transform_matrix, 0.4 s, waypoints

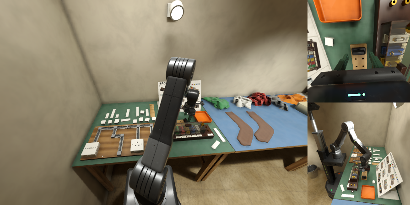R 510 -331 77, 0 0 -100, -100 -4 0, 65. Base. Camera -82 -8 704, 79 -6 -61, -7 -100 0
matrix: 0.044 -0.999 0.001 0.510 -0.999 -0.044 0.001 -0.331 0.000 -0.001 -1.000 0.077; gripper: 0.065
base: 0.000 0.000 0.000

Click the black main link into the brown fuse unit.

matrix: 0.035 -0.999 0.000 0.511 -0.999 -0.035 0.001 -0.330 -0.001 0.000 -1.000 0.030
